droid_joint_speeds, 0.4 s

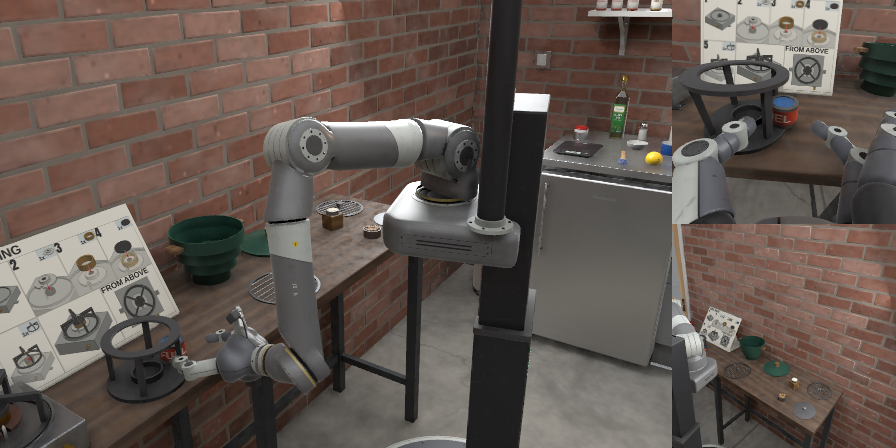R joints -54 74 17 99 108 -111 114, 491 393 54, 96 -21 -21, -21 -98 0, 76, tips 0 -51 176, 30 125 157, 0 48 178, -30 125 157. Torso joints 904. Camera -157 1295 762, 32 -87 -37, -94 -34 -2

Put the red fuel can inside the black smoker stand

[0.19, 0.04, -0.03, -0.10, -0.27, 0.13, -0.15, 0.50, 0.000, 0.000, 0.000, 0.000, 0.000, 0.000, 0.000, 0.000, 0.000, 0.000, 0.000, 0.000, 0.000]
